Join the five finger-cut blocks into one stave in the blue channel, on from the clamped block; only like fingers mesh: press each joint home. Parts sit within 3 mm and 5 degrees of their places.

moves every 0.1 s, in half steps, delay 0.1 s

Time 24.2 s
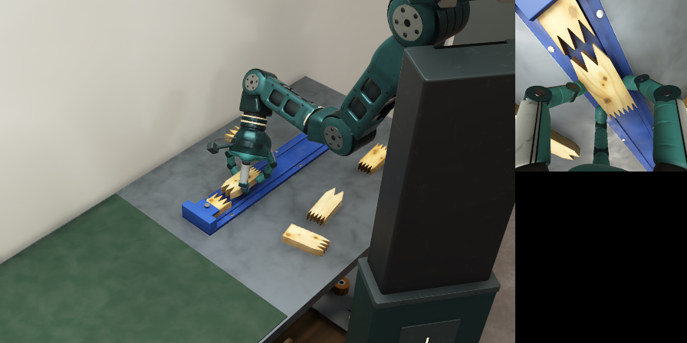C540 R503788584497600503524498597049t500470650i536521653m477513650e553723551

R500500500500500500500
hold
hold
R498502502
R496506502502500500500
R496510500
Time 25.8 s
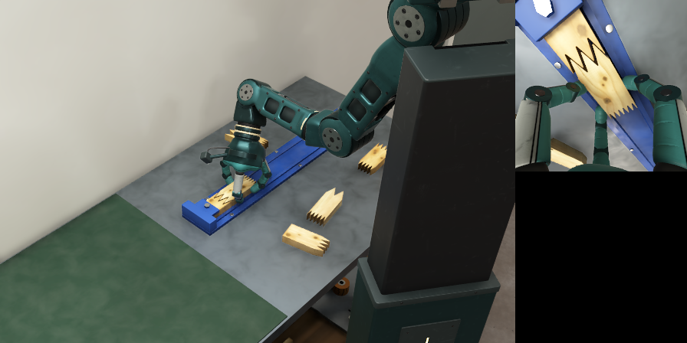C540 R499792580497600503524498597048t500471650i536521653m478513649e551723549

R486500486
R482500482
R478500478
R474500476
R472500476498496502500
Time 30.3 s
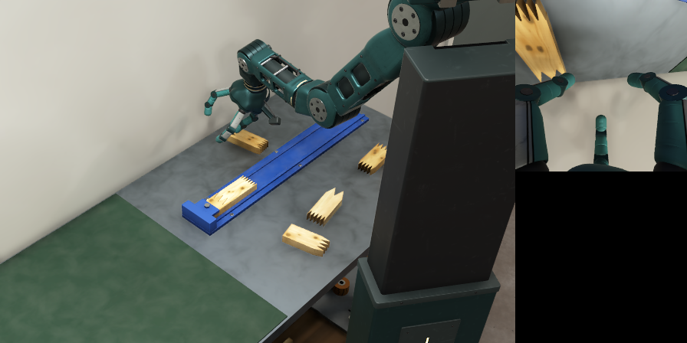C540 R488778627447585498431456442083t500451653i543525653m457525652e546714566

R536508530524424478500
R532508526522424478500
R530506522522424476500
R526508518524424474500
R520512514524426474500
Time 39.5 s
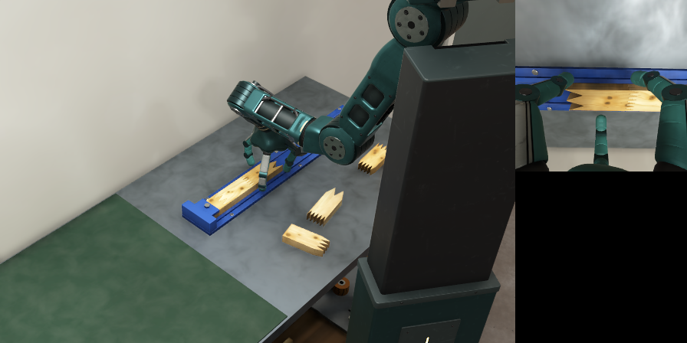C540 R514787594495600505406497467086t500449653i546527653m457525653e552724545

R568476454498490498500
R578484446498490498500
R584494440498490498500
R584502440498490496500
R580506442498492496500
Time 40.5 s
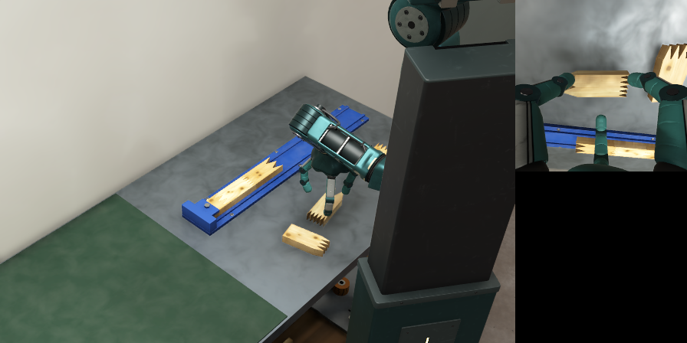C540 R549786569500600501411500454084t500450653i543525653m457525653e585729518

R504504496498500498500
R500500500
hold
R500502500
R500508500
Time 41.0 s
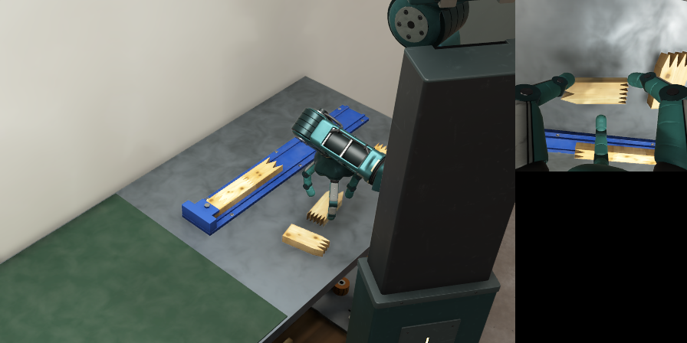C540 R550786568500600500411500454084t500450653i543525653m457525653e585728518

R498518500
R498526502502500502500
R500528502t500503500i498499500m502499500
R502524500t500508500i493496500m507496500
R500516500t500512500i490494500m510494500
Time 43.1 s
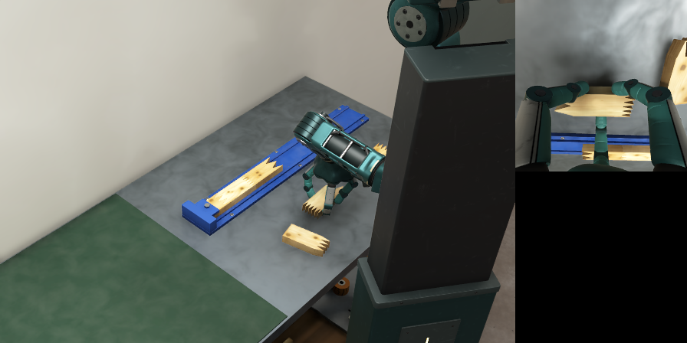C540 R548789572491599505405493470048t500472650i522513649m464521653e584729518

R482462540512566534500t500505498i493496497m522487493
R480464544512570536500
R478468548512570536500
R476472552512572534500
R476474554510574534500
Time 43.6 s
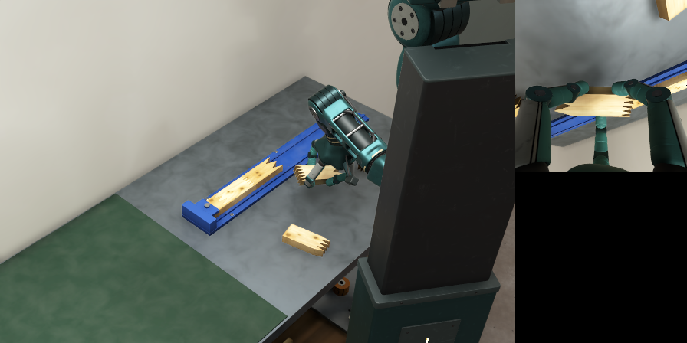C540 R542780584470591528411463525048t500472650i522513649m464521653e580729519

R474478556508574532500
R474480558504574530500
R476484556500576528500
R476486558496578526500
R476490558490578522500
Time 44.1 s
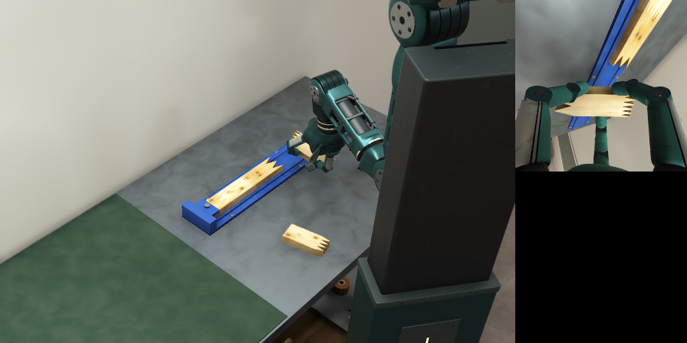C540 R536774598473582550452443567048t500472650i522513649m464521653e576730525

R478494556486578520500
R480500554480576518500
R482504552474576516500
R486508550470574514500
R488512546466574514500
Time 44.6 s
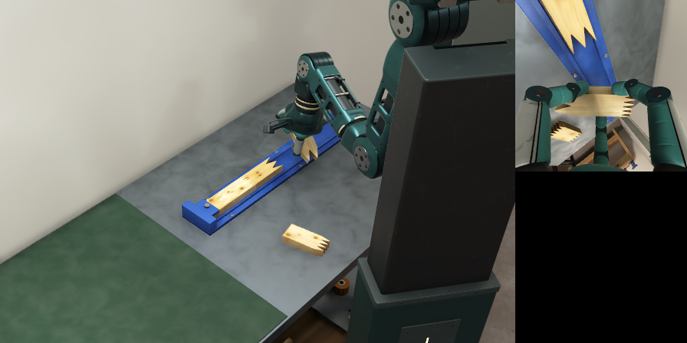C540 R531774612495587549518452586048t500472650i522513649m464521653e567728542

R492518542464572514500
R496522538464570512500
R500528532466570512500
R502532526468566512500
R504536518472558510500
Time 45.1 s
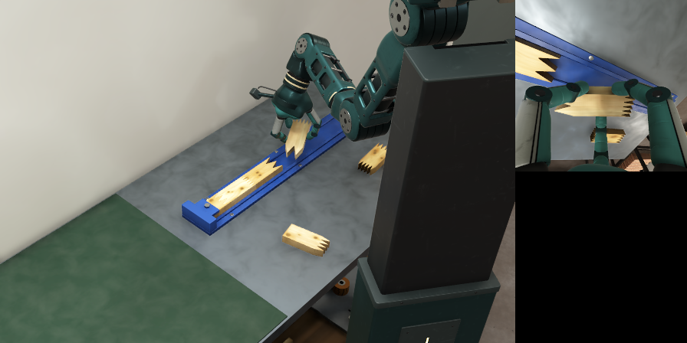C540 R530780623507599514578485561048t500472650i522513649m464521653e562719565

R504534512476548508500
R502530506484536506500
R500524500492522504500
R498516498498510502500
hold
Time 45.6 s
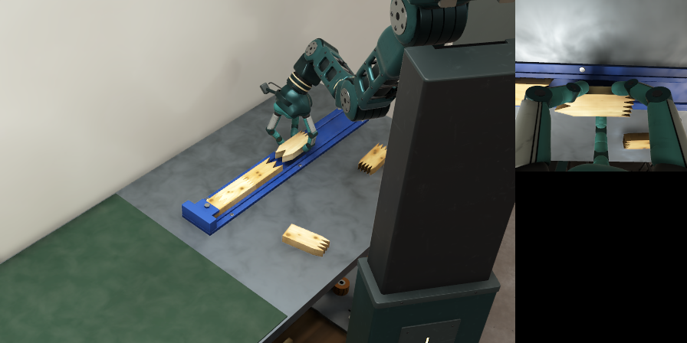C540 R530788624503600496595498533048t500472650i522513649m464521653e562716570

R500500500
hold
R500500500
R498502500
R496506500500498498500
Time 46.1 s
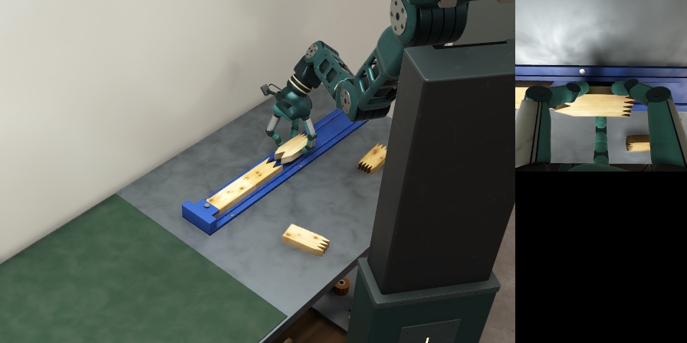C540 R530789624503600497595498532048t500472650i522513649m464521653e562717570

R496510498
R496514496
R494512494
R492510492
R490506488
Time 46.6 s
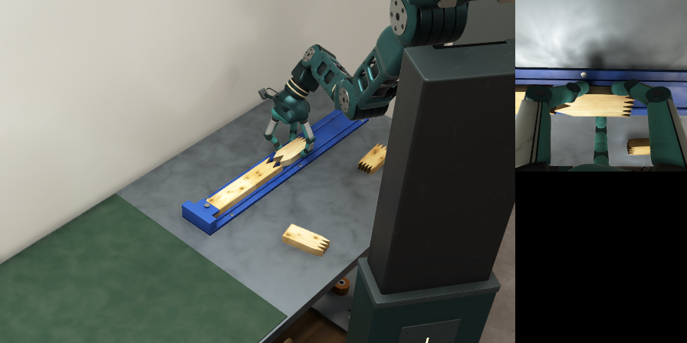C540 R529791624504600497594497533048t500472650i522513649m464521653e562716570

R488502486
R488500484
R488500484t500508497i489494495m526485491
R488500484t500511496i486492494m529483489
R486500486i486492493m530483488
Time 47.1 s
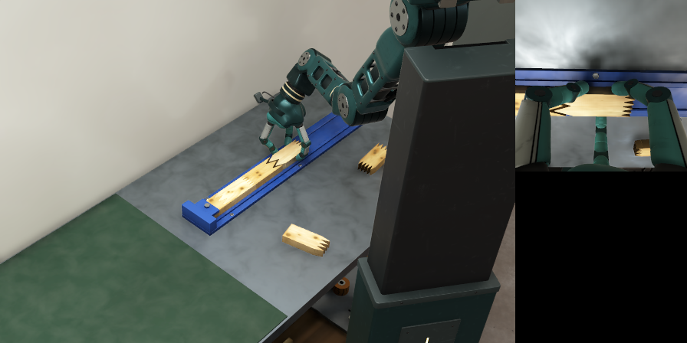C540 R525792620504600497594497533048t500472650i522513649m464521653e561718567

R486500486t500511496
R486500484
R484500480
R480502474
R476502472
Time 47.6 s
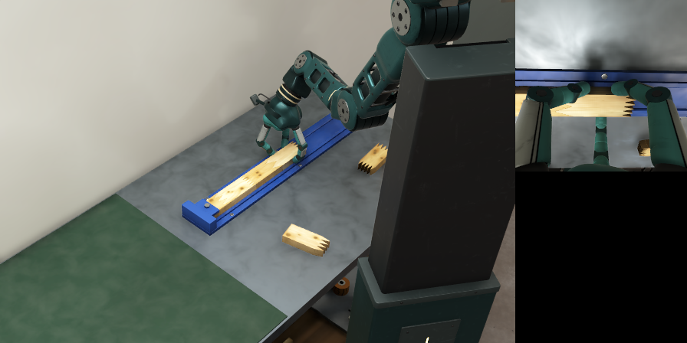C540 R524792618505600498594496533046t500474649i522513649m463521653e560719565

R476500470
R478500472
hold
hold
R492500482t500503498i491495496m531482489
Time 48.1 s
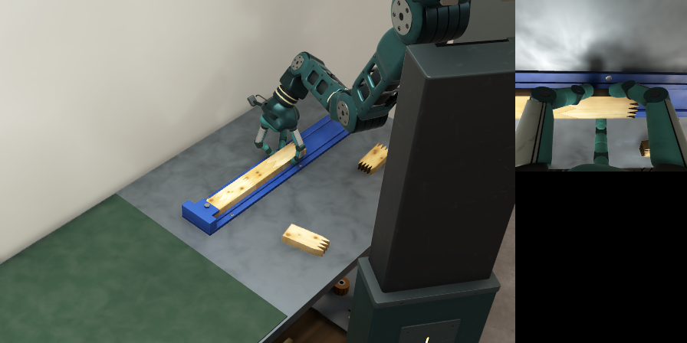C540 R522792618505600498594496533041t500479648i518511648m462522652e560720564

R500500492t500502499i492496497m530483490
R504500498t500501499i494496497m529483490
R508500504t500501499i495497498m528484491
R510498504498502502500t500501499
Rt500501499m527484491
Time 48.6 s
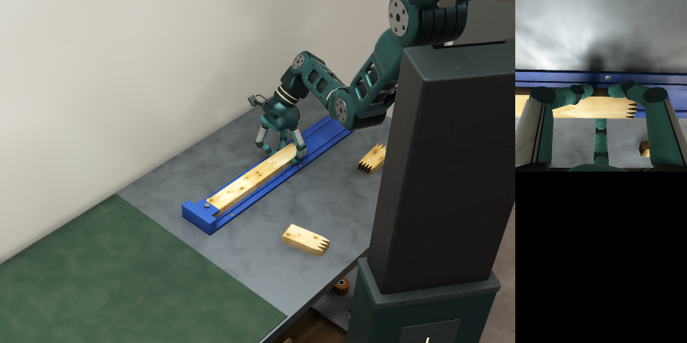C540 R523792618505600497594497534042t500478648i518510647m461522653e560719566

Rt500502499m528484491
R510500502i494497497m529483490
hold
R506500500t500496501i501501500m522488494
R504500498t500483503i514508504m507496498
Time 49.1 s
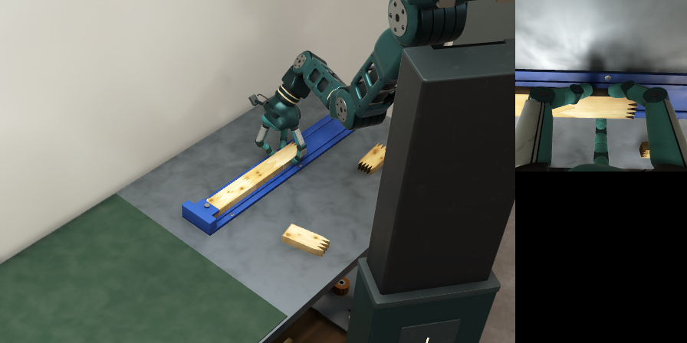C540 R523792618504600496594498533042t500477648i518510648m461522653e560719566

R504500498t500475504i523514505m497502500
R502498500t500477503i524514504m495503500
R500498500t500482502i520512502m493504500
R498496500t500494500i515509500m497502500
R498486500t500501500i505503500
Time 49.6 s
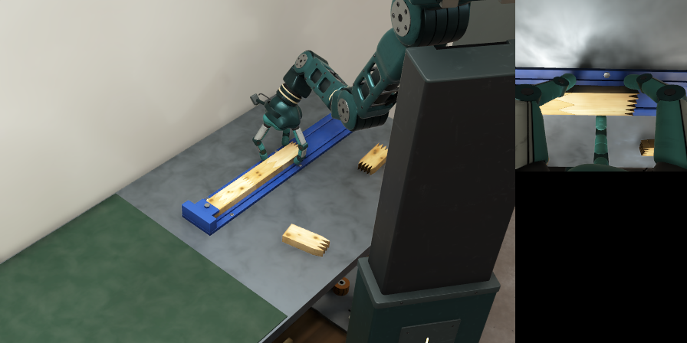C540 R524791618504600496594498533082t500450653i542524652m458524653e560719565

R502476500i497499500
R520468500500508500500i495497500
R542464502502520502500
R568466504502530504500
R586474504502536502500
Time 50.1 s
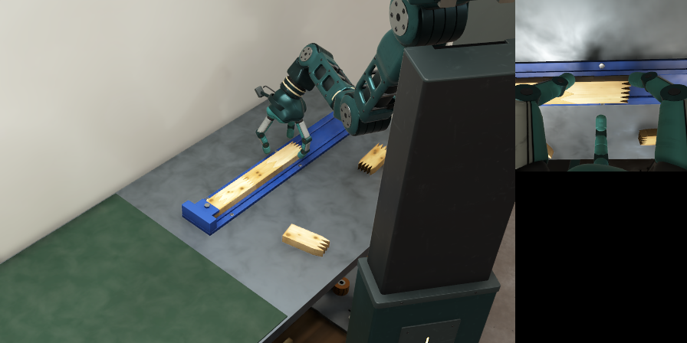C540 R527785618503600497596498527084t500451653i544525652m457525652e563721562

R606482502502544500500
R620490500502548500500
R628498500502550500500
R628504500502552500500
R624510500502552498500
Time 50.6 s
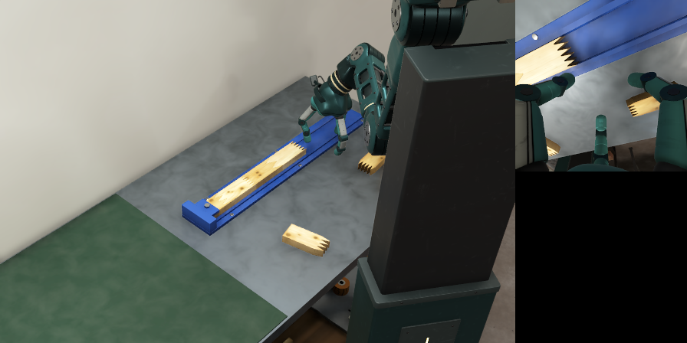C540 R559781618500600498598500482083t500451653i544525652m457525652e576726549

R616514500502548498500
R598520498502544498500
R578522498502538498500
R552520498502530498500
R532514500502522498500
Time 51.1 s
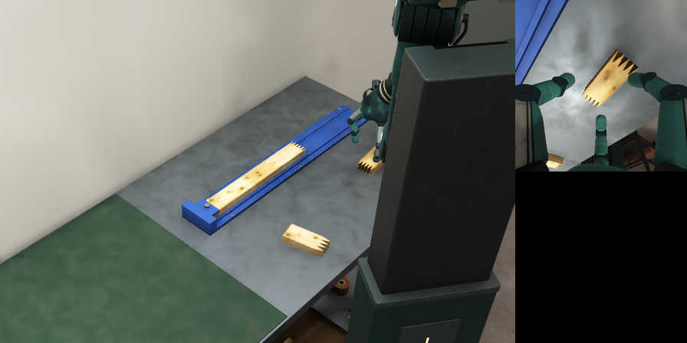C540 R584785618499600500584501445083t500451653i543525652m457525652e581727544

R514508500500512498500
hold
hold
hold
hold
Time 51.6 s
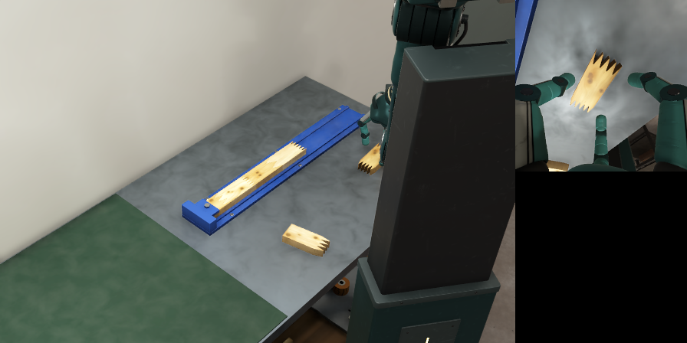C540 R587787618500600500579500439083t500451653i543525652m457525652e581728544

hold
R500508502
R500518502
R498526502
R498528502t500503500i498499500m502499500
R500524500t500508500i493496500m507496500
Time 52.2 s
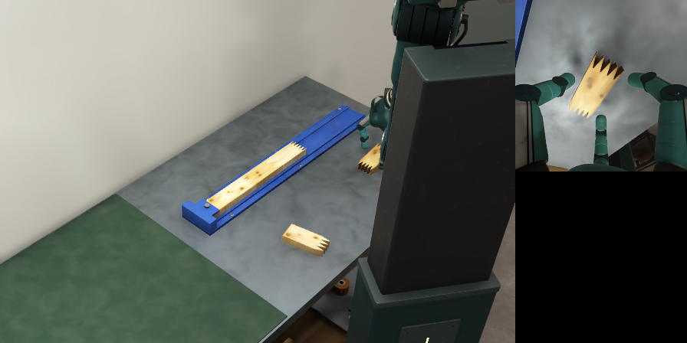C540 R587791618500600500579500439082t500451653i543525652m457525653e581727545

R500516500t500512500i490494500m510494500
R500508500t500512500i490494500m510494500
Rt500506500i490494500m509495500
Rt500500499i496498500m500500499
Ri499499500m499500500
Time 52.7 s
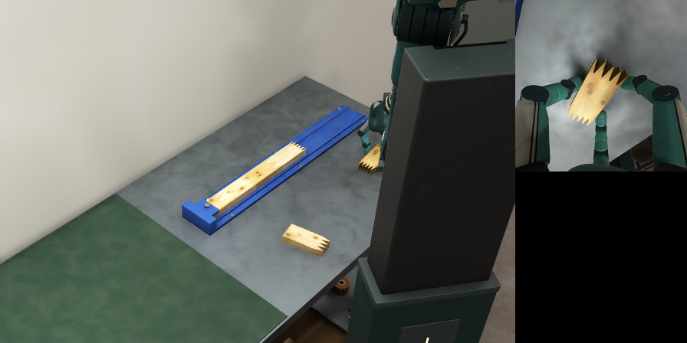C540 R587793618500600500579500439061t500461653i533519653m467519653e581727545

Rt500511497i492495497m510494497
Rt500520495i482489493m521488493
Rt500525492i474485489m527484488
Rt500525492i476486490m523486490
Rm520488491
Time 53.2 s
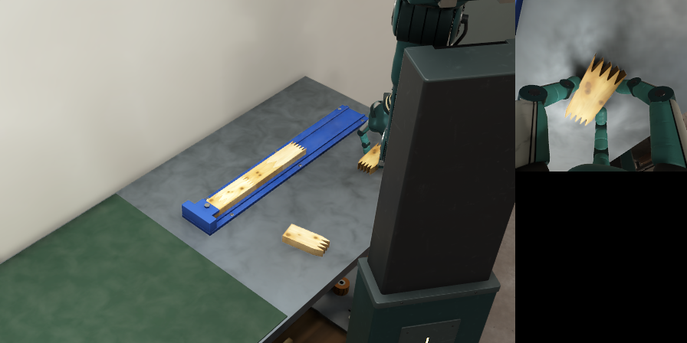C540 R587793618500600500579500439048t500459653i524514650m476514650e581727545

Ri485491493m516491493
R498498500t500527492
R490492504502500502500
R480482510502502504500
R462468520502504504500
R446458530502504504500i486492493m515491493
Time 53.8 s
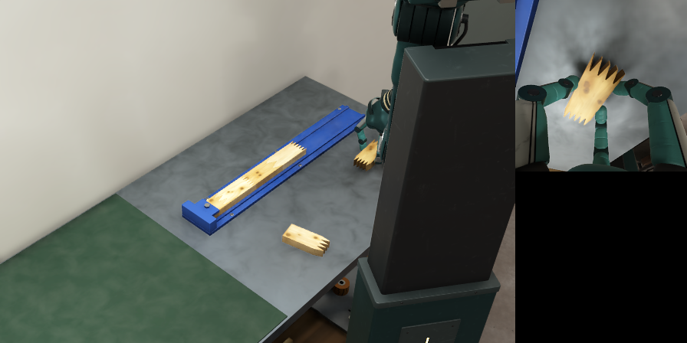C540 R583790620498600501578502438047t500458653i523513650m477513650e580727545

R424456538502504506500
R408460544502506506500
R402478546502506504500
R406498542502506504500
R418516534500504502500
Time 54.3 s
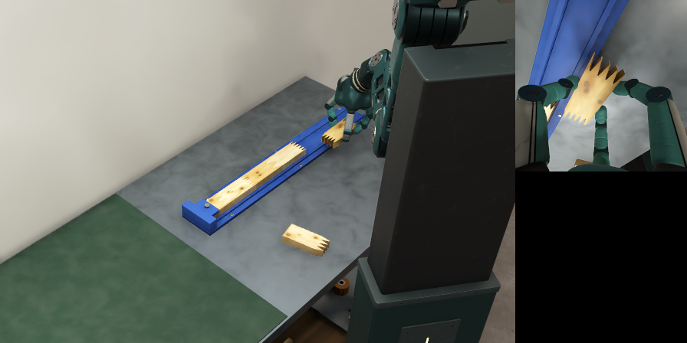C540 R560783631495600503575506434047t500458653i523513650m477513650e575726552

R434526526500504498500
R456526516500502496500
R474520506500500496500
R490512500
R496504500502500498500
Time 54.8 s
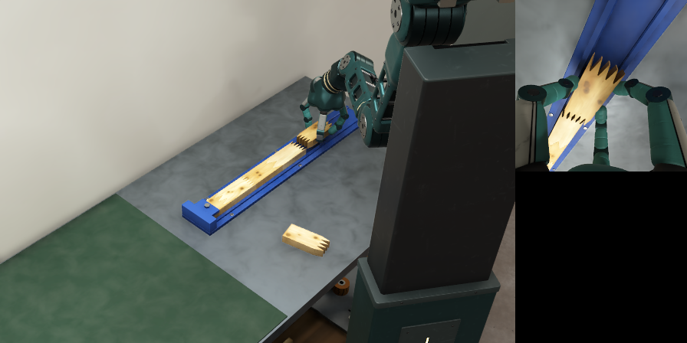C540 R549788635498600502574503433047t500458653i523513650m477513650e571724557

Ri487491494m514491493
hold
hold
R500504498
R500508498498500502500
R498512498i487491494m514491493
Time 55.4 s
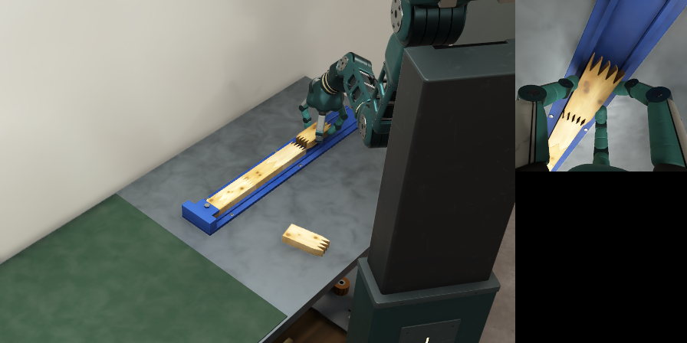C540 R549789635498600503574503433047t500458653i523513650m477513650e571724557

R498512498i487491494m514490493
R496512496i487491494m514490493
R494508494i487491494m514490493
R492506490i487491494m514490493
R490502488i486490494m515490493
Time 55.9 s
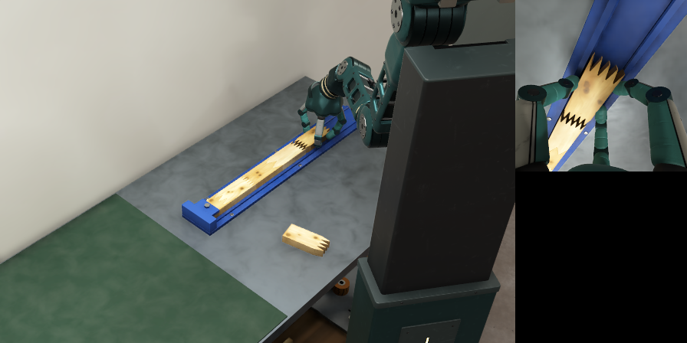C540 R548791634497600502574503433047t500458653i523513650m477513650e571724556

R490502486t500528491i484491492m516491492
R490502486
R488502486
R486502484
R484502480
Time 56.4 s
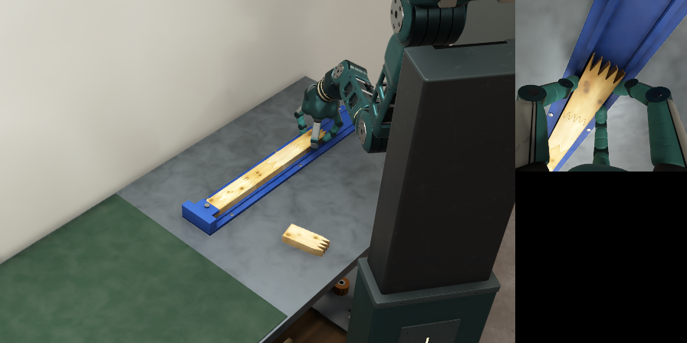C540 R546792631498600503574504433046t500458653i523513650m478513649e571725553

R480502476
R476502472
R472502470
hold
R474502472
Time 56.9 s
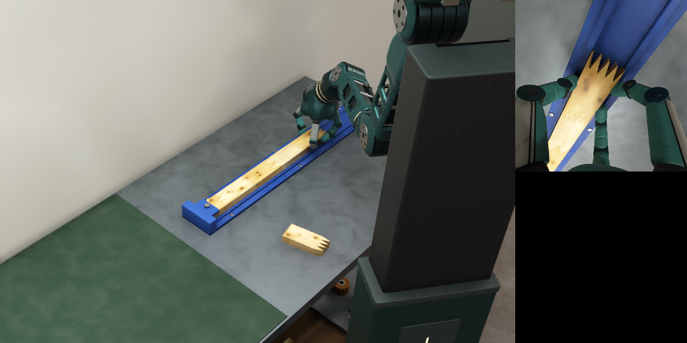C540 R545791631499600504573504432043t500456653i519511648m480511649e570726551

R474502472
hold
hold
R484502486
R494502496i489494495m512493494
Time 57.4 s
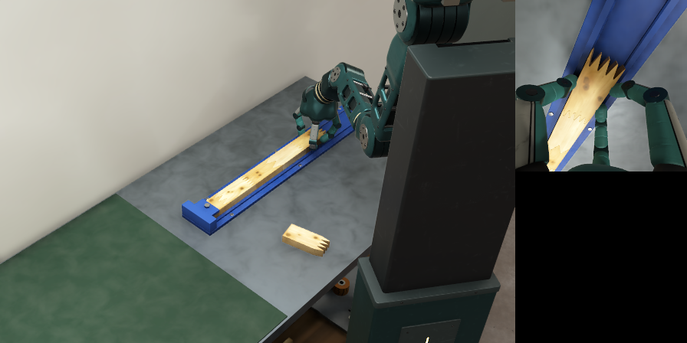C540 R545791630499600504573504432042t500456653i518511648m481511649e570726551

R500502504
R506500508
R506500510
Ri491495496m511493494
hold
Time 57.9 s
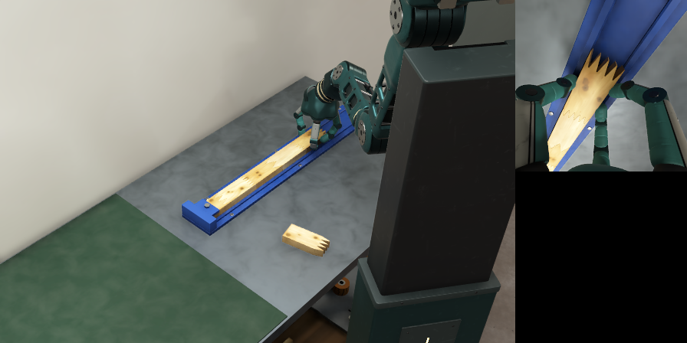C540 R546792631497600502573503432041t500455653i517510647m481511649e571725553

hold
R502500506t500516497i496498498m505497497
R500500504t500501500i500500501m500500501
R500500502t500499500i501501500m499501500
R498500502t500499500i502501500m499501500
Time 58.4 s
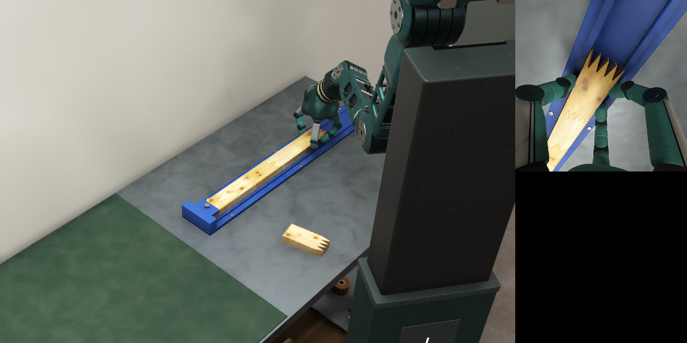C540 R546792631497600502574503432042t500454653i518510648m481511649e571725553

R498498504t500499500i502501500m498501500
R498492504t500498500i503502500m498501500
R500484502t500492499i516509503m485508502
R500476500500498500500t500491499i526515504m475514502
R496470484500488500500t500495499i524514503m478513502
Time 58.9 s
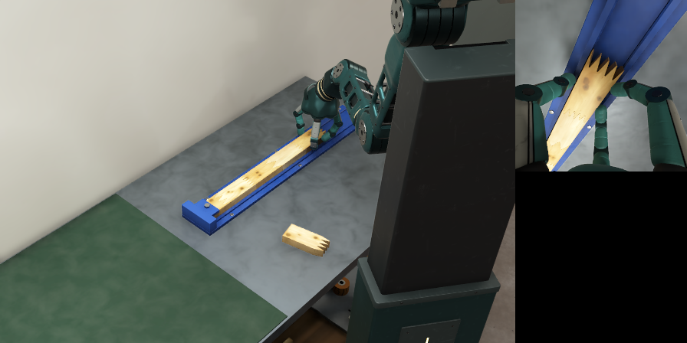C540 R546789631497600502574503433061t500447653i527516650m472516651e571725553

R492470462502476498500t500501500i512507502m489506501
R490472440502464498500t500504500i502501501
R486476422500456496500t500505500
R484482406498446496500t500504500
R482488394498440496500t500503500
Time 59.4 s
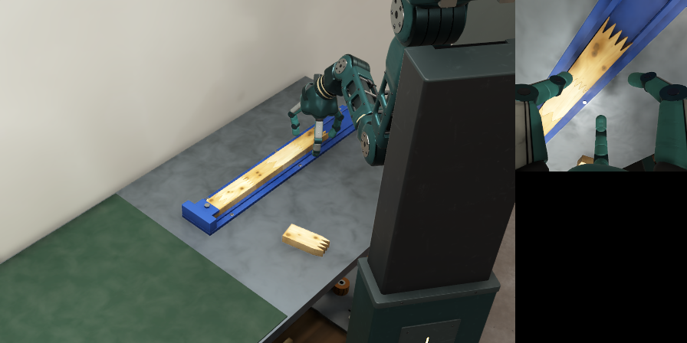C540 R543782617499600503590502457084t500449652i543525653m457525652e572728542

R482492386498434496500
R482494380498430496500
R482498374498426496500
R484502372498426498500
R486504374496426498500
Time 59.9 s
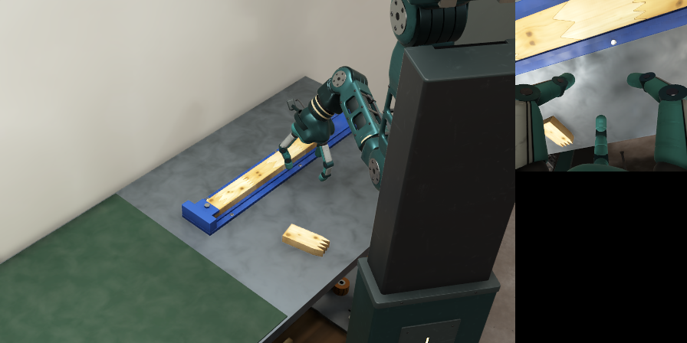C540 R538780586501600503598498518083t500451652i543525653m457525652e576729524

R488508380496428498500
R490510388496430500500
R492514396496434502500
R494518412496442502500
R498520428496452500500
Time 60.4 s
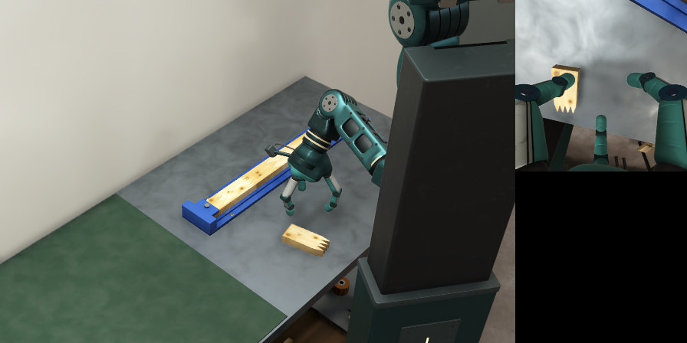C540 R536783557500600502569498572083t500451652i543525653m457525652e584728513

R500520450496466500500
R500516470496478500500
R500510486498488502500
hold
hold
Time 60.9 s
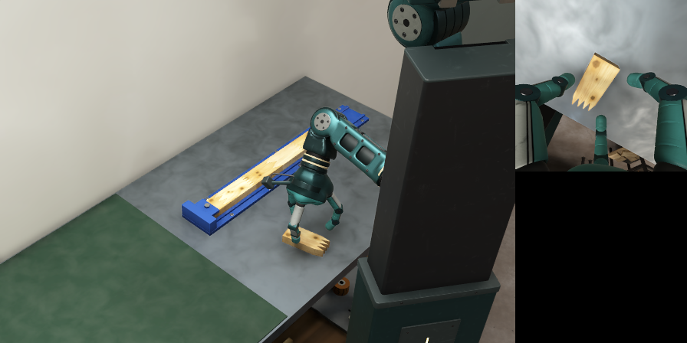C540 R535787547500600500550500587083t500451652i543525653m457525652e587727512

hold
R498508502
R496518502500502498500
R496526502
R498528500t500503500i498499500m502499500
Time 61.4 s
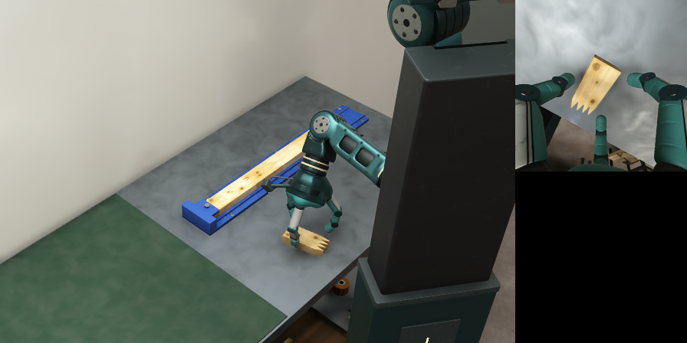C540 R535790547500600500550500586083t500451652i543525653m457525652e587728513

R500522500t500508500i493496500m507496500
R502516500t500512500i490494500m510494500
Rt500512500i489494500m510494500
R500502500t500503500i494497500
Rt500505499i492496498m507496499
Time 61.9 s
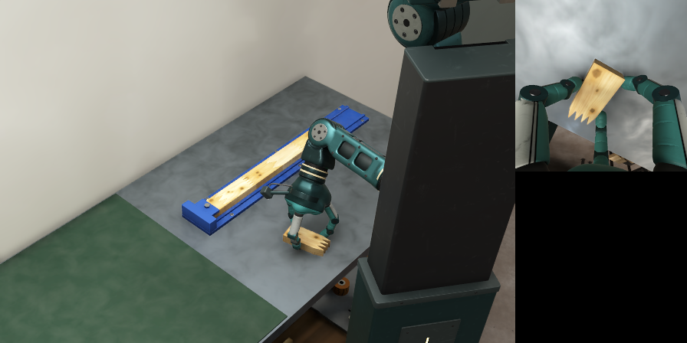C540 R535794547500600500550500586062t500461653i534520653m466520652e587728513

Rt500514496i483490494m516491495
Rt500523492i475486489m524486490
Rt500523492i479488491m521487491
Rt500524491i482489492m516490493
Rt500523492i484489493m511492495
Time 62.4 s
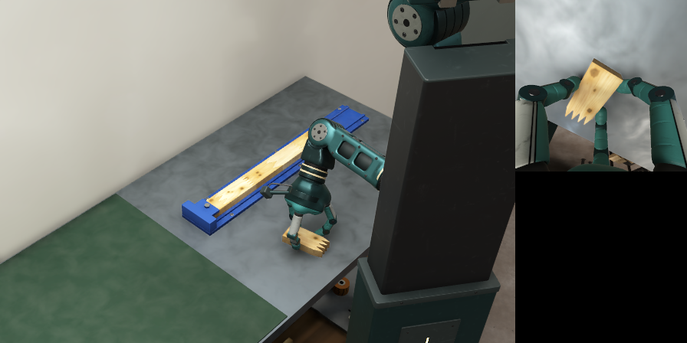C540 R535793547500600500550500586050t500460653i527515651m475514650e587728513

Ri485489493m510492496
Ri485488493m510491496
R500498502i486487493m509491496
R498490512500508500500i486487493m509490495
R496480528500520502500i486486493m509490495
R494468550498532502500i487485493m509489495
R492460572498540500500i487485493m508489496
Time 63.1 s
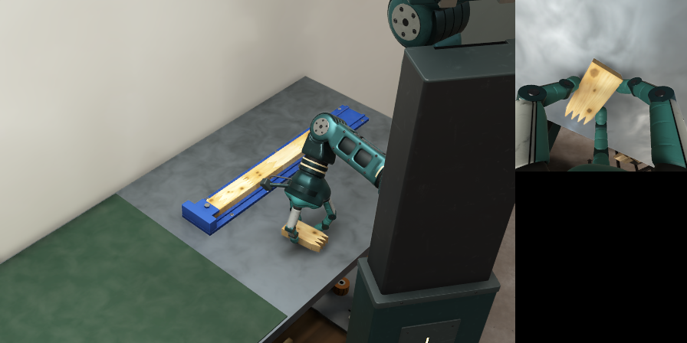C540 R534790553499600499561501579050t500460652i527515651m475514650e584728514

R490458596500548498500i488484493m508488496
R492462614500554496500t500524492i488484493m507488496
R496474626502556496500i488483493m507488496
R502488630502556498500i489483493m507488496
R510496630500554498500i489483493m506488496
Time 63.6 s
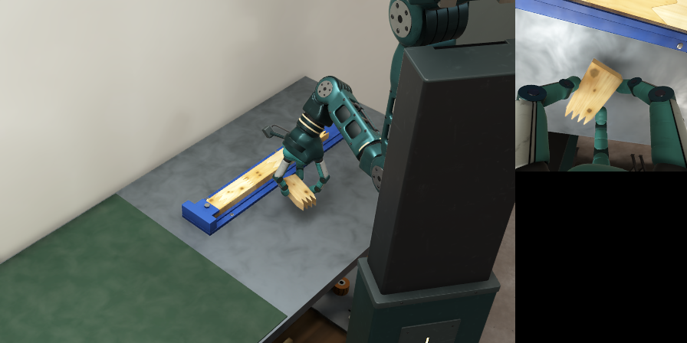C540 R533782582501600499591500542050t500460652i527515651m475514650e574729529

R520500630496550498500i489483493m506488496
R528500628496550500500i490483493m505488496
R534500628498554500500i490482494m505488497
R544500624500560500500i491482494m504487497
R550498620502564502500i491482494m504487497
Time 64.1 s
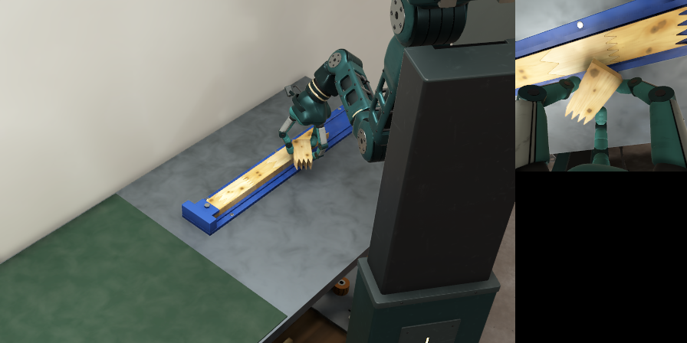C540 R541782616500600495600500494050t500460652i527516651m475515650e570725553

R560498614502566504500i491482494m504487497
R566498610504562504500i491482494m503487497
R570504600506552504500i491482494m503487497
R568512590506544504500i491482494m503486497
R558520574504534504500i492482494m502486497
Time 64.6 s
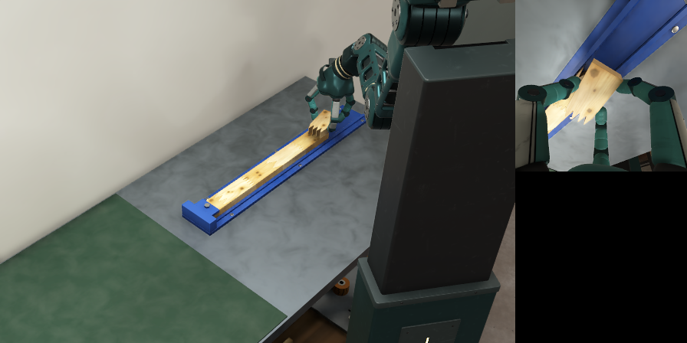C540 R556782641494600498585504448050t500460652i527516651m475515650e574720566

R544524558502526502500i492482494m502486497
R524526536504514496500i492482494m502486497
R510524518506506490500i491482494m502485497
R502516506i491482494m502485497
R500506502504500496500i491482494m502485497
